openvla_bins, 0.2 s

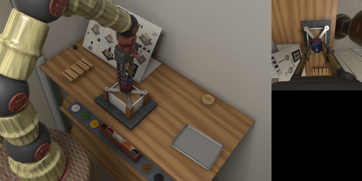R -40 -54 1183, -3 63 78, -66 57 -49, 39. Base. Camera 1081, 3 -62 -78

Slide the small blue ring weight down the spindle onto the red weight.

128 129 129 128 128 128 60 128 128 128
